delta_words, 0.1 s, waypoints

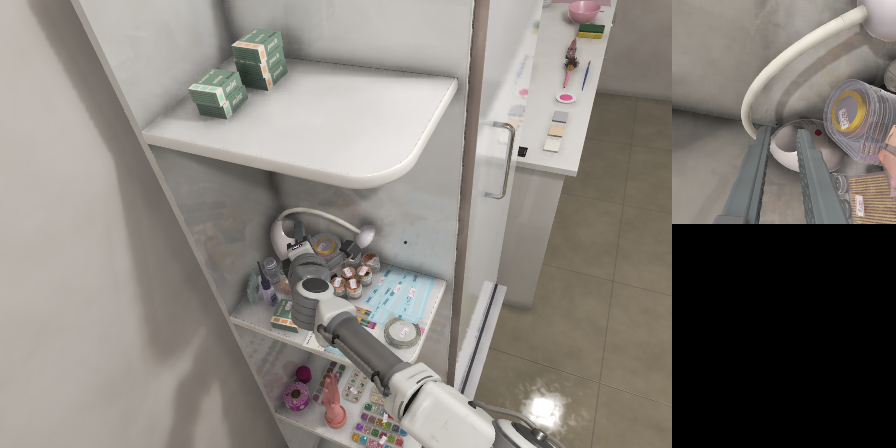R -148 678 665, -16 32 93, 30 92 -27, 23. Camera 792, -9 70 71, 99 12 0

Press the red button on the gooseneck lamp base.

R left 4 down 11 away 26 tipnear 3 ccw 1 tipright 1
